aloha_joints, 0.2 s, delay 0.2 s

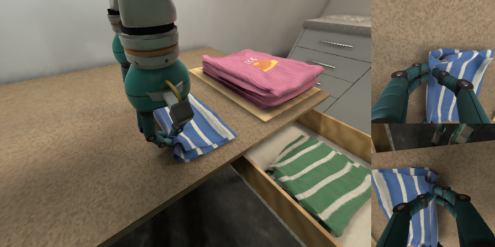R joints 78 23 -76 102 71 -90 -26, 349 32 846, 2 -3 -100, -49 87 -4, 0, tips 0 -7 144, 12 7 148, -12 10 146. L joints 90 42 -93 81 -86 66 -4, 513 115 847, 2 -3 -100, 48 -88 4, 0, tips 0 6 143, 12 -12 147, -12 -12 146. Torso joints 486. Base. Head 0 46. Camera 189 0 1044, 70 0 -72, 0 -100 0
[1.565, 0.725, -1.624, 1.416, -1.509, 1.160, -0.077, 0.00, 0.000, 0.006, 0.143, 0.012, -0.012, 0.147, -0.012, -0.012, 0.146, 1.363, 0.399, -1.323, 1.773, 1.246, -1.570, -0.449, 0.00, 0.000, -0.007, 0.144, 0.012, 0.007, 0.148, -0.012, 0.010, 0.146, 0.486, 0.000, 0.000, 0.000, 0.000, 0.798]

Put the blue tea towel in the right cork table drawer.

[1.579, 0.728, -1.615, 1.417, -1.497, 1.178, -0.079, 0.00, 0.000, -0.012, 0.133, 0.012, 0.007, 0.138, -0.012, 0.004, 0.139, 1.375, 0.411, -1.308, 1.786, 1.265, -1.585, -0.448, 0.00, 0.000, 0.014, 0.133, 0.012, -0.014, 0.137, -0.012, -0.007, 0.138, 0.486, 0.000, 0.000, 0.000, 0.000, 0.797]
